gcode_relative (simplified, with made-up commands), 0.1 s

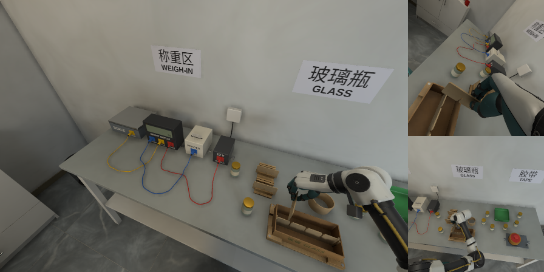R 429 -307 143, 6 5 -100, 49 87 8, 0, tips 15 39 124, 24 52 126, 6 53 125, -10 41 59, -20 38 54. Base. Camera 87 1 705, 76 6 -65, 7 -100 -1

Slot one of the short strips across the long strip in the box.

G91 G1 X-3.4 Y-0.4 Z-8.1 A0.1 B-0.1 C2.2 S0.0
